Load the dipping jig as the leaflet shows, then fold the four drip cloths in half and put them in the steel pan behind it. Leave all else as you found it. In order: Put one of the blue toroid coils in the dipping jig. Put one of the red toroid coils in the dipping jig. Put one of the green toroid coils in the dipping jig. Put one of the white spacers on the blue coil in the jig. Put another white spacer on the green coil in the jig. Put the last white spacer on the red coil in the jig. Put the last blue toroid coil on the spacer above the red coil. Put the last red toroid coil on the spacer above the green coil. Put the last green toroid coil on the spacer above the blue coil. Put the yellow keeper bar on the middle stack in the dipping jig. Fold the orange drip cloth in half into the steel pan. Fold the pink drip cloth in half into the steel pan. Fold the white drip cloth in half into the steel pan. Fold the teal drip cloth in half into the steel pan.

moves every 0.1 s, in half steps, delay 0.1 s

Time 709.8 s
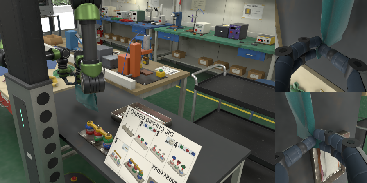C524 R433655610540582541558443558000t500483643i512496644m488503644e450606516 L397660646540582541442557442000t500504644i512492647m488487645e332593566

R510510510 L510510510
R515514513496500502500 L517516514498500503500
R519518515495500504500 L519520515497500505500
R520524516495500504500 L521524519495500504500
R521526519497500505500 L521524519494498505500
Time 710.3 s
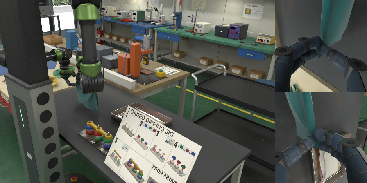C524 R436657612539583539558445560000t500483643i512496644m488503644e449606518 L399662648539583539441555441000t500504644i512492647m488487645e334596570

R522526520497500505500 L521524519494498505500
R522524520495498507500 L520524516494498505500
R524526519494498505500 L520524516495498504500
R524526519494498505500 L519524515495498504500
R522526520495498504500 L519524515495498507500
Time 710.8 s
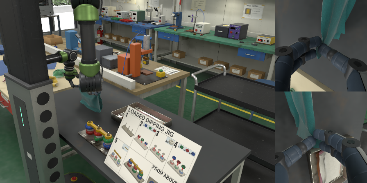C524 R440663616535586537560449562000t500483643i512496644m488503644e446606522 L403667652536586536440551438000t500504644i512492647m488487645e339600577

R522526520495496504500 L520522516495498507500
R522524520494496505500 L520522516494496505500
R522524520494498505500 L520524516494496505500
R522526518494498505500 L519524518494498505500
R521526519495498507500 L519524515494498505500
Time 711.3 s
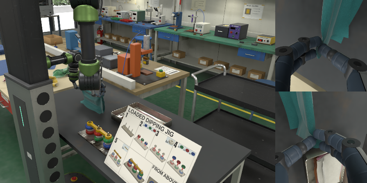C524 R445668620531589533560454566000t500483643i512496644m488503644e445607527 L407673655531589533440546435000t500504644i512492647m488487645e344603584

R524526519494498505500 L517522517494498505500
R522526520494498505500 L519522515494498505500
R524526519494498505500 L520522516494498505500
R522526518494498505500 L520522516494498505500
R522526520494498505500 L520520516494498505500
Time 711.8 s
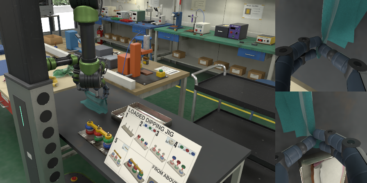C524 R449674625527591530561460568000t500483643i512496644m488503644e445607534 L411678659527591530439540432000t500504644i512492647m488487645e350605591

R522526520494496505500 L520520516494498505500
R522524520494498505500 L520520516494498505500
R524524519494498505500 L519520518494498505500
R524524519494498505500 L519520518494498505500
R522524520494498505500 L521520519494498505500
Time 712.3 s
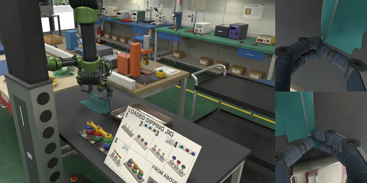C524 R454680629523594526561465571000t500483643i512496644m488503644e445606542 L416682662523594526438535429000t500504644i512492647m488487645e356607598

R522524520494498505500 L520522516494498505500
R522524520494498505500 L520520516494498505500
R524524519494498505500 L520520516494498505500
R524524519494498505500 L522520518493498507500
R522524520494498505500 L522520518493498507500
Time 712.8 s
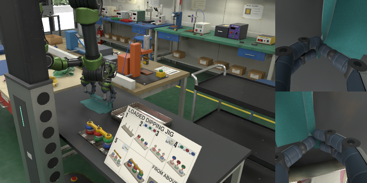C524 R459685633519596522561471573000t500483643i512496644m488503644e448605551 L420687667519596522438529427000t500504644i512492647m488487645e363607606

R522524520493498507500 L522518518493498507500
R524524521493498507500 L521518519491498506500
R524522521491498506500 L521516519491498506500
R522520520491498506500 L520514516491498506500
R519518518491498506500 L517512514494498505500
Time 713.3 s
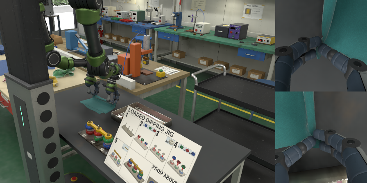C524 R464690638514598517562478576000t500483643i512496644m488503644e451601563 L424691671514598516438521424000t500504644i512492647m488487645e371606615

R517514514494498505500 L515510510494498505500
R513510509 L512508508
L507504505
R503502499499500502500 L503500502499500502500
hold
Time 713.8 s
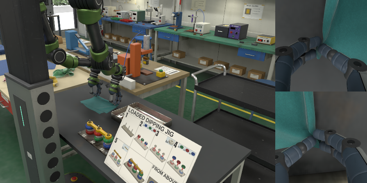C524 R467694641510599513561484577000t500483643i512496644m488503644e454597572 L427694673511599512438516423000t500504644i512492647m488487645e377604621

hold
hold
hold
Rt500501500i500501500m500502500
Rt500497501i500513502m500510502
Rt500493502i500519502m500518502
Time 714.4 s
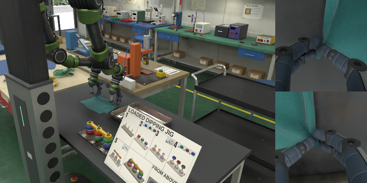C524 R467694641510599512561484577000t500483643i512497644m488504644e455597573 L428694673510599512438515423000t500504644i512492647m488487645e378604621

Rt500492502i500524502m500518502
Ri500518501 L499500497
hold
Ri500505500
hold
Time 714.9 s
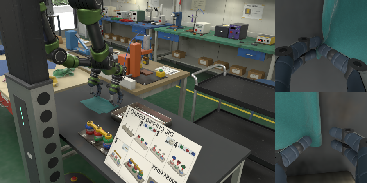C524 R467694641510599512561484577030t500476645i512522647m488523647e455597573 L428694673510599512438516423000t500504644i512492647m488487645e378604621

hold
R499490497
R499482497501500498500
R501472496504500498500
R499466494505500496500
R500466490508500496500
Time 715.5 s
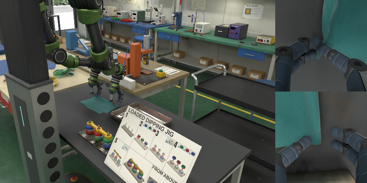C524 R467692641510599513561484577031t500475645i512523647m488523647e454598571 L428694673510599512438516423000t500504644i512492647m488487645e378604621

R497468483510500492500
R492476470511502491500
R485482458514502487500
R479488449514504487500
R474492443515506489500
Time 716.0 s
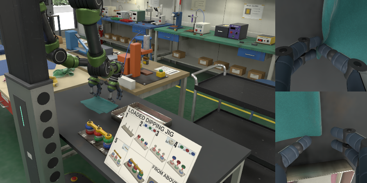C524 R466686637516597519561475575031t500475645i512523647m488523647e451603559 L428694673510599512438516423000t500504644i512492647m488487645e378604621

R473496445514506490500
R472502449511504491500
R473510455508502491500
R471518458507502493500
R473522465506502495500
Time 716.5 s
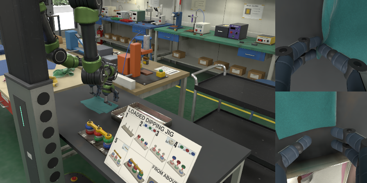C524 R461685627524593527561464571031t500475645i512523647m488523647e446606541 L428694673510599512438516423000t500504644i512492647m488487645e378604621

R474522470506502495500
R480520476
R485516483
R491510489
hold
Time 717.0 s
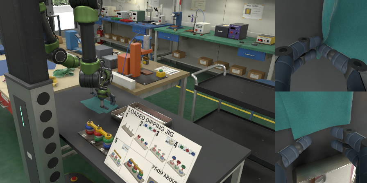C524 R457690621527591530560459569031t500475645i512523647m488523647e445607534 L428694673510599512438516423000t500504644i512492647m488487645e378604621

hold
R498500499
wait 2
R498504499
R496510499
R496512499
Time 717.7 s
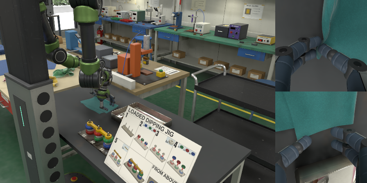C524 R456691621527591530560459569031t500475645i512523647m488523647e445607534 L428694673510599512438516423000t500504644i512492647m488487645e378604621

R496512499
R497508498
hold
hold
hold
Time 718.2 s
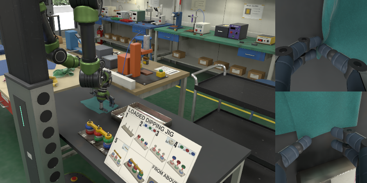C524 R455693621527591530560459569031t500475645i512523647m488523647e445607535 L428694673510599512438516423000t500504644i512492647m488487645e378604621

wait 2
R498500499
hold
R498502499
hold
R499502497
R499502497
hold
R500502500
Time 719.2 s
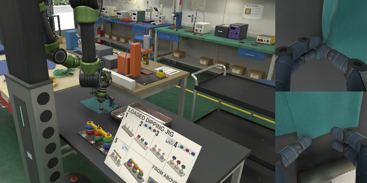C524 R455694621527591530560459569031t500475645i512523647m488523647e445607535 L428694673510599512438516423000t500504644i512492647m488487645e378604621

R500502500
R500502500
hold
hold
hold
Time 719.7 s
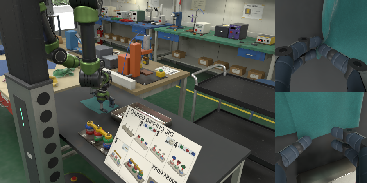C524 R455694621527591530560459569031t500475645i512523647m488523647e445607535 L428694673510599512438516423000t500504644i512492647m488487645e378604621

R499500497
hold
R499502497
hold
R498502499
hold
Rt500499501
Rt500498501
hold
hold
Rt500497501
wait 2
Rt500497501
R497500498
R495500497t500496501
R492500494
R490500493
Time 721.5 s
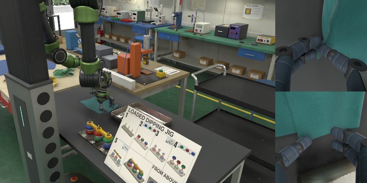C524 R455694621527591530560460569030t500476646i512523647m488523647e445607535 L428694673510599512438516423000t500504644i512492647m488487645e378604621

R488502492
R488502492
R488500492t500496500
R487500491t500495500
R487502491
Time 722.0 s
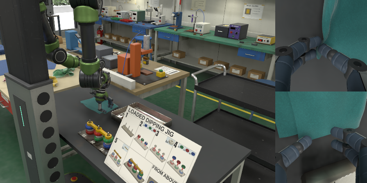C524 R453694620527591530560459569031t500476645i512523647m488523647e445607534 L428694673510599512438516423000t500504644i512492647m488487645e378604621

R487502491
R487500494t500496501
R487500494
R487500494t500495502
R487500494
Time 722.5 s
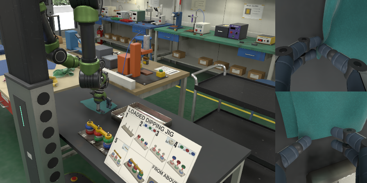C524 R451694619527591530560459569031t500475645i512523647m488523647e445607533 L428694673510599512438516423000t500504644i512492647m488487645e378604621

R485500494
R485502494
R486502495
R489500495
R491500496t500494501
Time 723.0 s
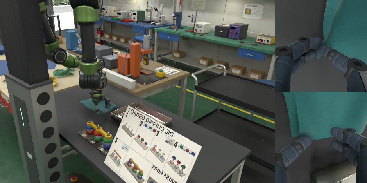C524 R448694618527591530560459569031t500476645i512523647m488523647e445607532 L428694673510599512438516423000t500504644i512492647m488487645e378604621

R493502495
R495502497
hold
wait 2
R496502495
R495502494 L498498496
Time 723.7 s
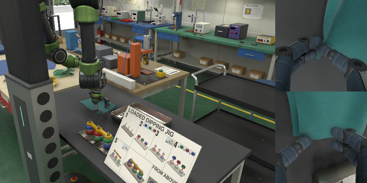C524 R447694618527591530560459569031t500475645i512523647m488523647e445607532 L428694673510599512438516423000t500504644i512492647m488487645e378604621

R493502493 L496498495
R491502492 L496498492
R490500490 L497498491
R490500490 L497498491
R490500490 L497500491
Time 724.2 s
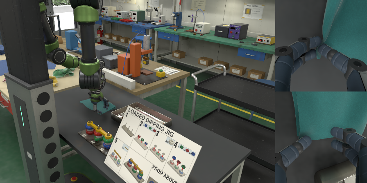C524 R446694616527591530560459569031t500475645i512523647m488523647e445607531 L427694672510599512438516423000t500504644i512492647m488487645e377604621

R490502490 L497500491
R488502489 L495500489
R488502489 L495498489
R487502491
R487502491
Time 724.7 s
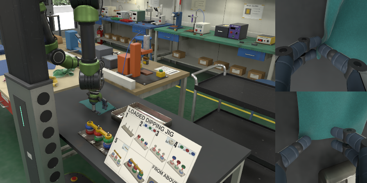C524 R444694615527591530560459569031t500475645i512523647m488523647e445607529 L426694670510599512438515423000t500504644i512492647m488487645e376605619

R488502492 L499498497
hold
R493502495
hold
hold
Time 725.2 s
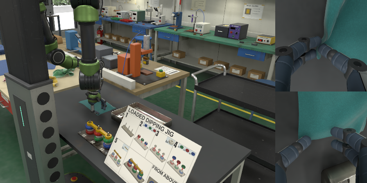C524 R442694614527591530560459569031t500475645i512523647m488523647e445607528 L426694670510599512438516423000t500504644i512492647m488487645e376605619

hold
R499494497
R499488497t500494502
R500478500499500502500
R503472502498500503500t500498501
R507470507495502507500t500503499
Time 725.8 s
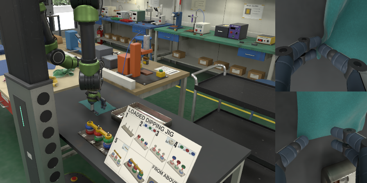C524 R442692614527592530560460569037t500470647i512523647m488523647e445607528 L426694670510599512438516423000t500504644i512492647m488487645e376605619

R511472512493502510500t500505498
R516476523488502514500
R522480532483502515500 L498500499
R529484539480502515500
R531488543479502517500
